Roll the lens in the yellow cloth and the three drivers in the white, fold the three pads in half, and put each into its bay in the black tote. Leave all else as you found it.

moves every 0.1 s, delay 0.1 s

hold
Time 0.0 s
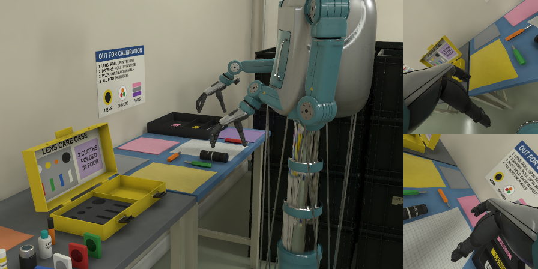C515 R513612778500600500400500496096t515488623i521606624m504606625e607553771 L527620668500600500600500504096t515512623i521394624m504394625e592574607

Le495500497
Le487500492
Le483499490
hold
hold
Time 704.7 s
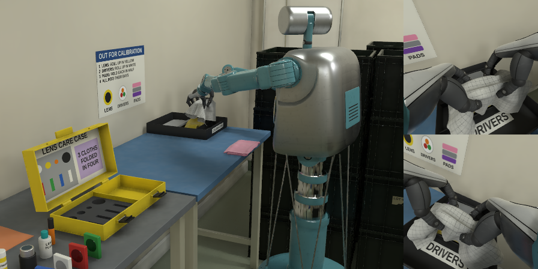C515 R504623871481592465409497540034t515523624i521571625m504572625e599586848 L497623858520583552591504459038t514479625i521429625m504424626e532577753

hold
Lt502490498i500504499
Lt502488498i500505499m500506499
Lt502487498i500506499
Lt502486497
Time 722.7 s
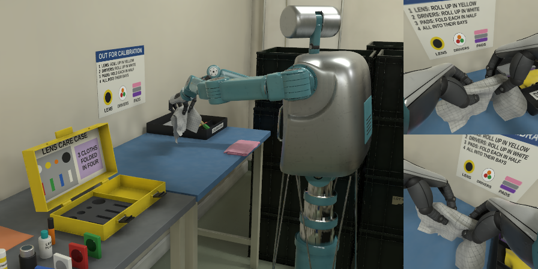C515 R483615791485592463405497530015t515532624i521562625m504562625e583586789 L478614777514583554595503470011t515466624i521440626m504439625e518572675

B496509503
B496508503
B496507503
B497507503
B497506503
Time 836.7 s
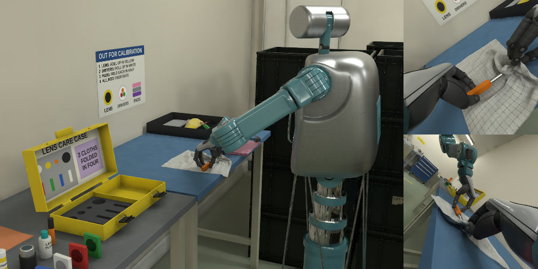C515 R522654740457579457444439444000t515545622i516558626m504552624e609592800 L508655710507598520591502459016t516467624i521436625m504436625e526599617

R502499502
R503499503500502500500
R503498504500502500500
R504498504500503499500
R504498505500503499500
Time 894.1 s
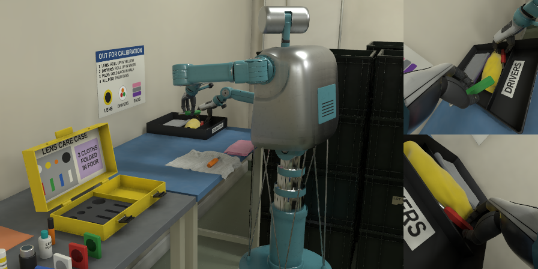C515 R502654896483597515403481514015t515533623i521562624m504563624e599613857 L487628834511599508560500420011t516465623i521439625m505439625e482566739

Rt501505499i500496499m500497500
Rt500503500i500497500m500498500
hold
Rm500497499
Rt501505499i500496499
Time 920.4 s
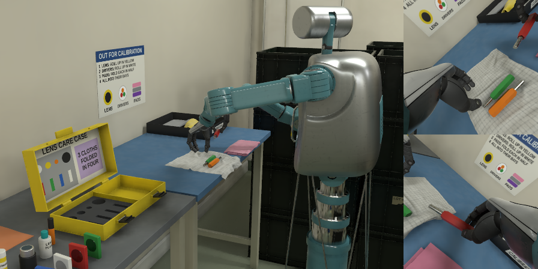C515 R521636780487598489403490523015t516532624i522561624m505563625e616622777 L502641718515599507583491446033t515477624i521429625m504429625e520573630

R500500497 L500499492502502502500e500497488
R500500495500501500500 L499499488503502503500e501498483
R500500494 L499498486504503503500e501499481
R500501493499501500500 L500499485504503503500
R500501493499501500500 L500499485504503504500
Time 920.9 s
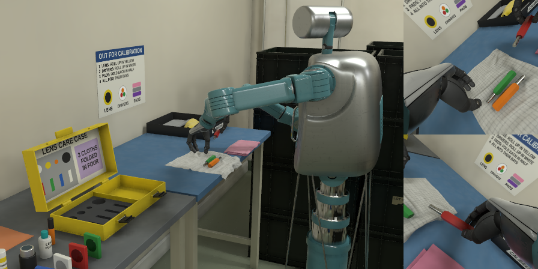C515 R521636778487598489403490524015t516532624i522561624m505563625e616622776 L501640713511599511581498442033t515477624i521429625m504429625e520573624

R500501492499502500500 L500499484504504504500
R500501491 L501499484504504504500
R500501490499502501500 L501500485504504504500
R499501490499502501500 L501500486504504504500
R499502487499502500500 L501500488504503503500
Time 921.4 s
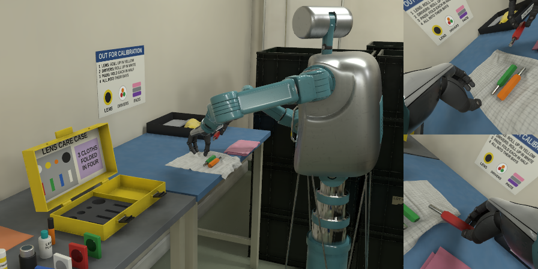C515 R521637773485598487404489527015t516532624i522561624m505563625e616624773 L501639705504598518577509437033t515477624i521429625m504429625e522574611

R499502484499502500500 L502500490504502503500
R499502482499503500500 L503500492503502503500
R499503481499503500500 L505500494503502503500t501501500
R499503480499503500500e499502493 L505500494503502503500
R499503479499504500500e499500498 L504501494502502503500i500499500m500499500
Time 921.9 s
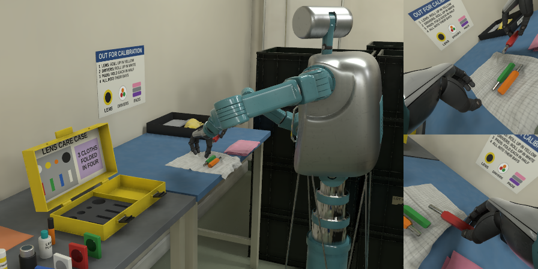C515 R520638764485598486406490532015t516532624i522561624m505563625e615626768 L503639701499597525573517434033t515477624i521429625m504429625e525576603

R499503479498504500500e498500496 L505502494502502503500t500501500
R499503479498503500500e498500496 L505502494503502504500
R499503479499503500500e497499499 L505503494503502504500
R498504480499503500500e496498502 L505502494502502503500t500501500i500499500m500499500
R498504481499503500500e496497503 L505502495502502503500
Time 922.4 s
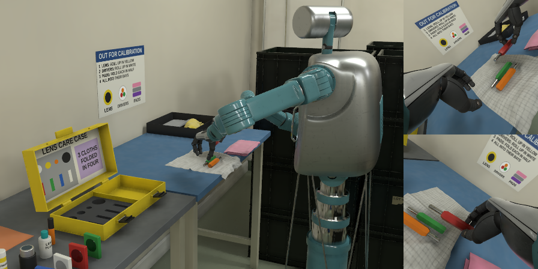C515 R520640752484598485408491538015t516532624i522561624m505563625e615626766 L505640698494595529569525433035t515478624i521428625m504428625e529579598

R499504483499503500500e496497503 L505503495503501503500t500501500
R499504485e496498501 L506503495503501503500
R499504487499501500500e496499499 L506503495502501503500t500501500i500499500
R499504488499501500500e497500496 L505502496502501503500
R499505489500502500500e498501494 L504502496502501502500t500501500m500499500
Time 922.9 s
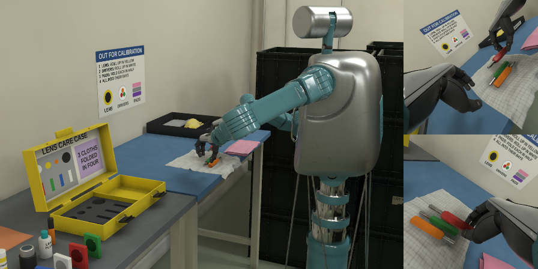C515 R519642744484597485410491542015t516532624i522561624m505563625e612625767 L508642695489594533566532432037t515479624i521427625m504427625e532582593

R499505489e498501496 L504503496501501502500
R499506490500501500500e498500499 L504503496501501502500t500501500
R499506491e498499501 L504503497501501502500
R500505493500501500500e498498502 L503502498
R500504495e498498503 L502501499501500501500
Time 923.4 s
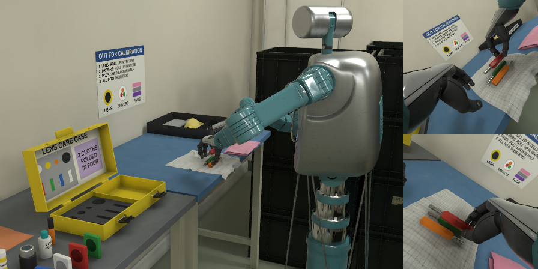C515 R518645738483597485411491544015t516532624i522561624m505563625e611625765 L510643693486592536564536432039t515480624i521426625m504426625e535584590

R499504496e498497504 L502501499501500501500
hold
hold
hold
R500501500
R501502500
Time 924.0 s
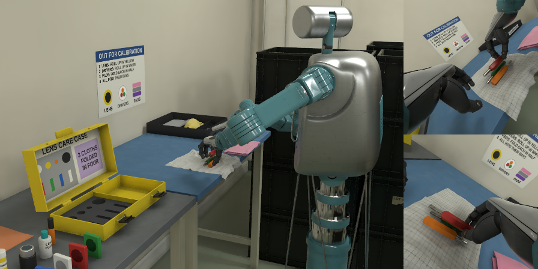C515 R518646737483597485411491544015t516532624i522561624m505563625e610624766 L510643693485592536563537432039t515480624i521426625m504426625e536584590

R501503500
R500504499
R500504499
R500504499
R500504500
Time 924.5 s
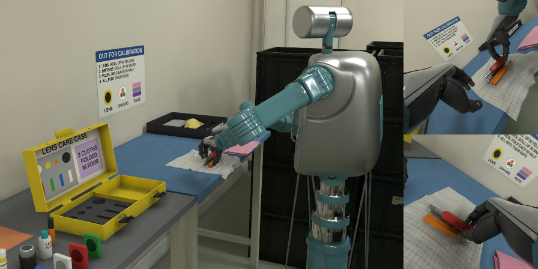C515 R518648737483597485411491544015t516532624i522561624m505563625e611624766 L510643693485592536563537432039t515480624i521426625m504426625e536584590

R500504500
R500503500
R500503500
hold
R500501500
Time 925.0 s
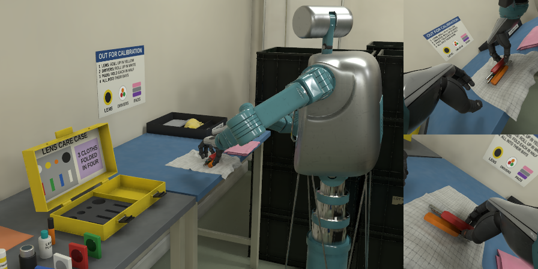C515 R518650737483597485411491544015t516532624i522561624m505563625e612625766 L510643693485592536563537432039t515480624i521426625m504426625e536584590

hold
hold
Rt501520493i499490497
Rt501515495i499493498m500494498
Rt500505498i500497499m500498499
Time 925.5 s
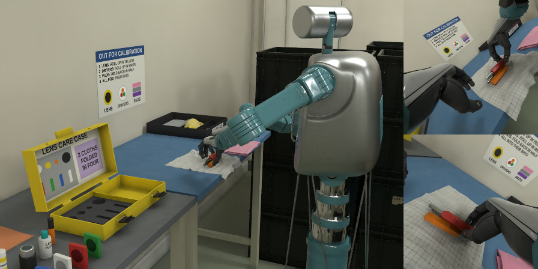C515 R518650737483597485411491544015t515532624i522561625m505563625e612625766 L510643693485592536563537432039t515480624i521426625m504426625e536584590

Rt500499500i500500499m500501500
Rt500499500i500501500m500501500
Rt500499500i500502500m500502500
Rt500498500i500502500m500502500
Rm500502500
